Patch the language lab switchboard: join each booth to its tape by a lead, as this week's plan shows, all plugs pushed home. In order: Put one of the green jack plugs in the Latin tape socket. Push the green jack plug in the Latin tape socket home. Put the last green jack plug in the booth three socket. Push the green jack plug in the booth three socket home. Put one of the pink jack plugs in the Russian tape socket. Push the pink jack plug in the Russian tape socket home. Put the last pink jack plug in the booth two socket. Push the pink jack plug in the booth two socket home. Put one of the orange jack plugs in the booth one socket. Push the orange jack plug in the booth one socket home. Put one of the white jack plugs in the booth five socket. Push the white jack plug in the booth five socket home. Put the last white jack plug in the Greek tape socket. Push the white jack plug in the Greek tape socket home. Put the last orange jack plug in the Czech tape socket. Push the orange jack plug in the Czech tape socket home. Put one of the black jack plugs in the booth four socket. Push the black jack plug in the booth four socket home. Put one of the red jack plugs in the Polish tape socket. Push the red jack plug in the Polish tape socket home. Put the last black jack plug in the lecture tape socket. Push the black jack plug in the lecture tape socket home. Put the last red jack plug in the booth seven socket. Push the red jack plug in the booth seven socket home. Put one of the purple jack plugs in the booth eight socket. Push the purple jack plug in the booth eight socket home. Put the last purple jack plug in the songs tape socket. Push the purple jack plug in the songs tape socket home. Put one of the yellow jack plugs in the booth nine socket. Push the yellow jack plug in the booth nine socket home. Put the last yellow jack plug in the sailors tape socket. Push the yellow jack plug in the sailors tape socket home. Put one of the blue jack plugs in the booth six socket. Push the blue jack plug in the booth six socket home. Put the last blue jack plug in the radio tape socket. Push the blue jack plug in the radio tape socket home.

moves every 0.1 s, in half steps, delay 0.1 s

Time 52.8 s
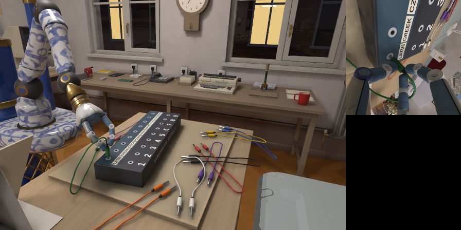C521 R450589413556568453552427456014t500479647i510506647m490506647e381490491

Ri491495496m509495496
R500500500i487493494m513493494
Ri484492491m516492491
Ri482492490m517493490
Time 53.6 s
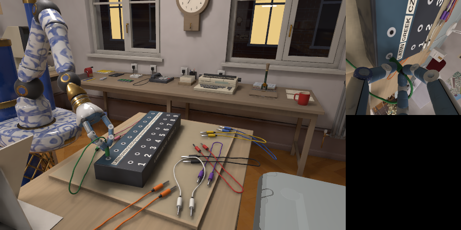C521 R450589413556568453552427456009t500478647i508503646m492503646e381490491

R500508500
R502514499
R503518498
R503522498
R503524498t500500501i494497496m507497497
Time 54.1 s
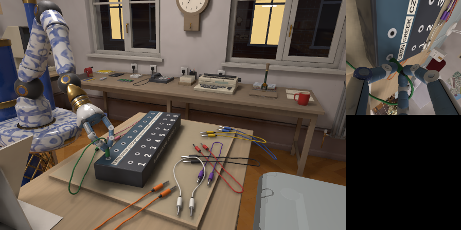C521 R450590412556568453552426456009t500479646i507504646m492504646e384491491

R502522499i491496494m510496495
R502520499t500501501i488495491m513495493
R502520499i484493489m516492490
R503520498t500498501i482490488m517490489
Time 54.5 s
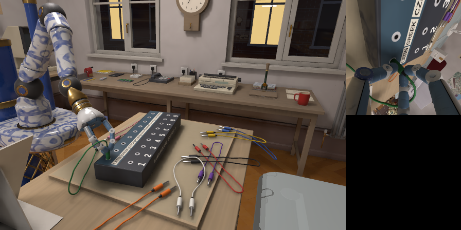C521 R450593412556568453551426456010t500481646i508506646m493506646e387493491

Rt500496501i484489489m517488488
hold
hold
R500504500t500502501i509503502m490503501
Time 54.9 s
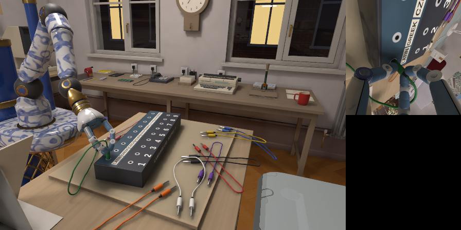C521 R450593412557567452551426456011t500479646i508506645m493506646e387493491

R497494502t500499501i514506502m484506501
R498494501t500499500i516507501m483507500
R498492501t500498500i509504501m490505501
R495492503i501501500m499501500
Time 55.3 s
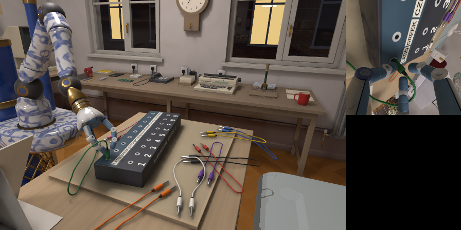C521 R450592413556568453552427456027t500479647i519510647m481510646e385492492

R488488511
R479476519m503499500
R471464524
R466460528
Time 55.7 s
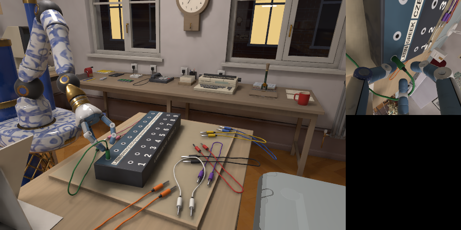C521 R447588416556568453552427456030t500478647i520512647m480511646e377488494

R469462525
R482476517
hold
hold
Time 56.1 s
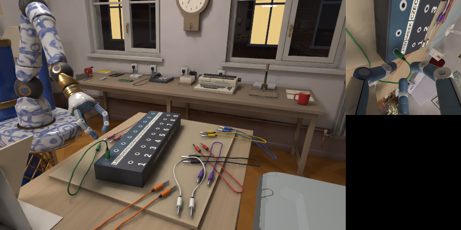C521 R441581420556568453552427456029t500478647i520511646m480511646e367484495

hold
hold
R500500500
Re509502511
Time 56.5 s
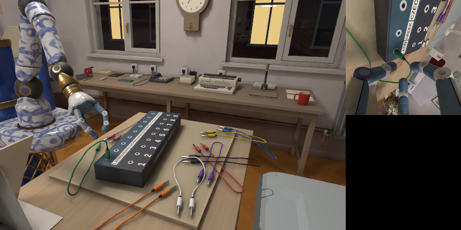C521 R442582420556568453552427456029t500478647i520511646m480511646e367484495

Re519506521
Rt500502499e524508525
R498504504508500502500t500503499i498499499m502499499e504500502
R497502507516502502500t500501499i500499500m500500501
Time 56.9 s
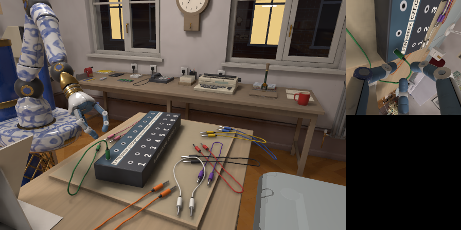C521 R441582421556570455553428454028t500479646i519511646m481511646e370485498

R496496505520502501500t500502499i498499499m502499499
R497492507520502501500t500506498i493496497m507496497
R496492508527506504500t500510496i487493494m513493494e494500494
R493498512534508508500t500510496i487493494m513493494
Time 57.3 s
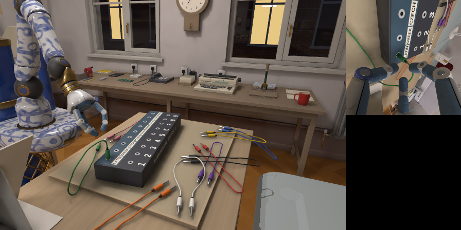C521 R441581423554577465552437442014t500485644i513508644m487508644e364483493

R489500512537508509500t500494502i505503503m495503503
R491498516540508509500t500491504i509505505
R489496519553514518500
R486496526567518525500
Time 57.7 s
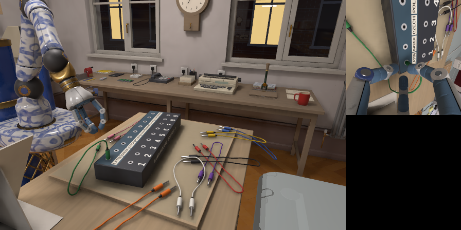C521 R439581426547587484552459425020t500481646i515509646m485509646e368485494

R486496529574522532500
R486496529573524538500
R487500530569522543500
R487506530563520544500
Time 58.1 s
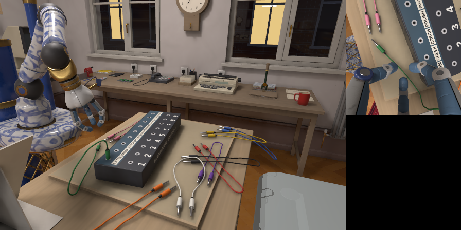C521 R435580433523594526540515410025t500480647i517510646m482510647e386493488

R489524527555518543500e572570442
R493544522544514538500e565572450
R497568517532508529500e553570457
R496586512520506520500e544564466
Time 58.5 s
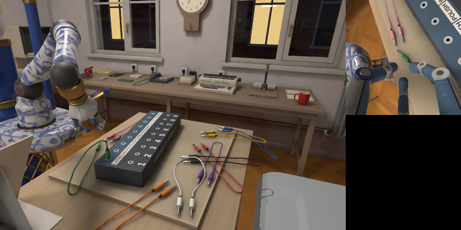C521 R431589440499581559516559421025t500480647i517510646m482510647e404511474

R497588509514504514500e539560472
R497580507511504512500
R498558504507502507500
R498536501502500503500
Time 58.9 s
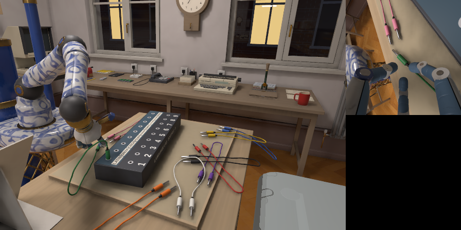C521 R431605442494574567508567426025t500480647i517510646m482510647e411522469

R500516500
hold
R500500500
hold
R499500503
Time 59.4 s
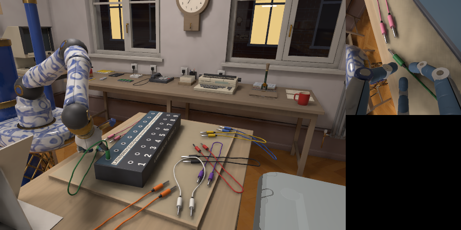C521 R431607442493574566508567426025t500480647i517510646m482510647e411523468

R499502513500502500500
R496504522
R493504529
R494504531500502500500
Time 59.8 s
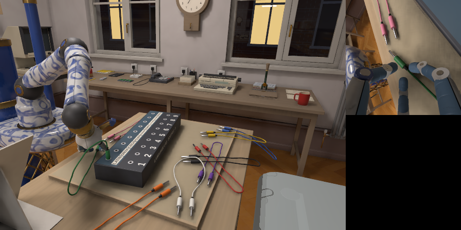C521 R430608444494574566507567426025t500480647i517510646m482510647e411522470

R496504529
R496506527
R497512517
R499516506
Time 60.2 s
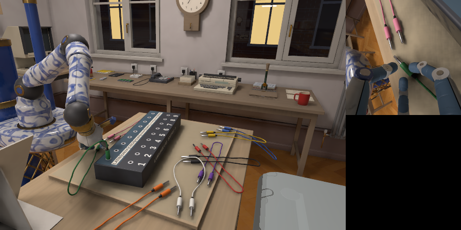C521 R429610451495575566506567426025t500480647i517510646m482510647e411519475

R500516500
R500510500
R500506500
R498504501
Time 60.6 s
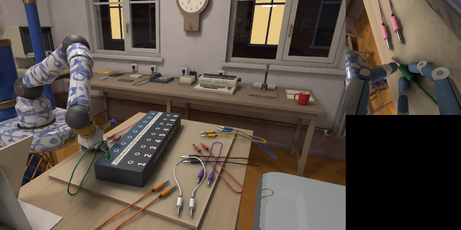C521 R429612451495575566507567426024t500480647i518509646m482509646e412520474

Ri500502501
Rm500503501
Ri490496501m510496501
Ri485493495m515493495
hold
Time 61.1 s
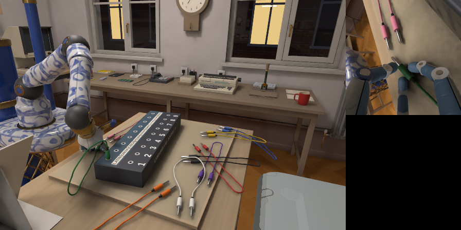C521 R429612451495575566507567426018t500480647i514507647m486507647e412520474

Ri490498495m510498495
Ri491501497m509501497
Ri491502497
hold
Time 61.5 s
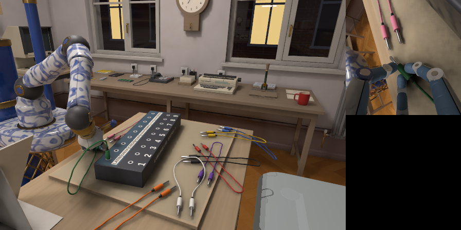C521 R429613451495575566507567426015t500480647i513504646m488504646e412520474

hold
hold
hold
R500492500e502502503
R502480499e499494506
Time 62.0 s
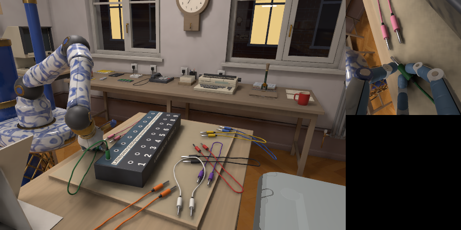C521 R429612451495574567506567426016t500480647i513506647m488505646e412520474

R504464499498500494500e489478509
R509450496494498487500
R519434492487494477500
R529422490478490467500
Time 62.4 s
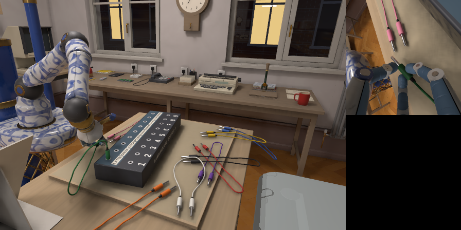C521 R430605451498576565510565424016t500480647i513506647m488506646e410516476

R537422487470486458500
R543430486463482452500
R551444483454478449500e437442547
R556456480447476449500
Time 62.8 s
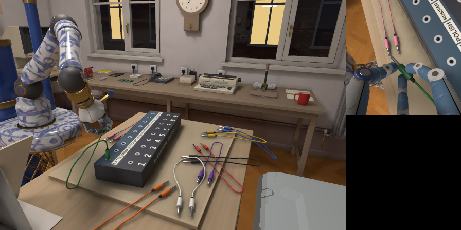C521 R440588447520587544538535414016t500480647i513506647m488506647e394498487

R559466480441474451500
R560472479436474454500
R568480479432474459500
R571490477428476464500
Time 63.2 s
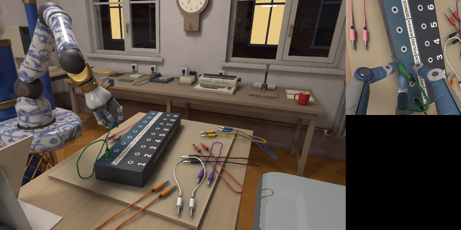C521 R454581441547588511558479421016t500480647i512506647m488505647e381489494

R568498476431482472500
R563504480437486477500e502500506
R555510482446488483500e515506497
R543520486456492491500e531514506
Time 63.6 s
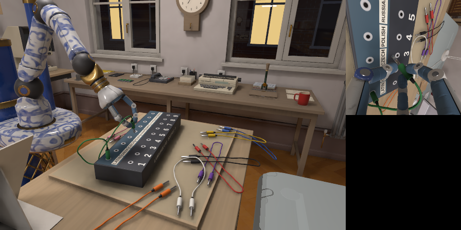C521 R469581436564574479558435451016t500480647i512507647m488505647e381489495

R533524488463494496500e552528535
R522522493476496497500e550530543
R514514496488500496500e534522530
hold
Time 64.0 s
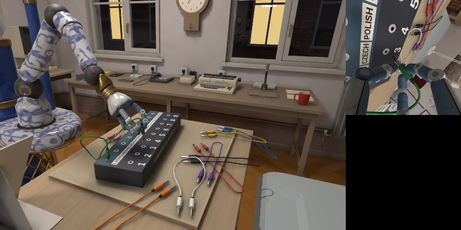C521 R475585433567565466558424469016t500480647i512507647m488505647e389494502

hold
hold
hold
R498506501496500505500
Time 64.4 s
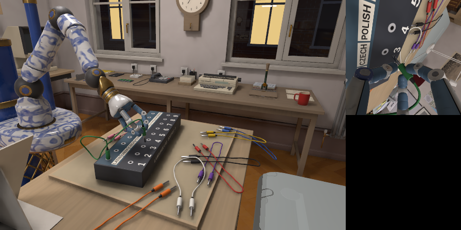C521 R476585433568564465557423470016t500480647i512507647m488505647e390494502

R498512504494500509500
R496514505495500511500
R496514505495500511500
R498510501496500508500
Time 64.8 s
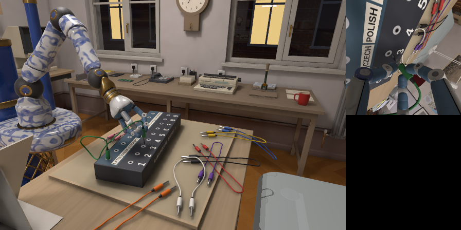C521 R475588434564567463561426472016t500480647i512507647m488505647e391495503

R500508500
R499508498
R498506501
R500506500
